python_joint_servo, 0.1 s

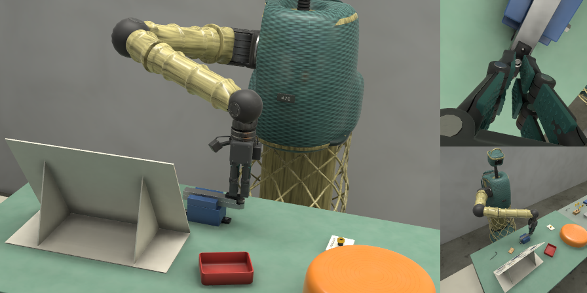R joints 105 23 75 93 103 81 145, 770 22 104, 0 -1 -100, -98 -20 0, 9. Torso joints 621. Camera 2304 463 902, -87 -28 -39, -33 94 4
arm.servo_j([1.833, 0.408, 1.302, 1.617, 1.805, 1.412, 2.530])
arm.gripper.move(0.009)
torso.move(0.621)

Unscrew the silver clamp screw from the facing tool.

arm.servo_j([1.812, 0.424, 1.337, 1.632, 1.791, 1.434, 2.077])
arm.gripper.move(0.000)
torso.move(0.619)
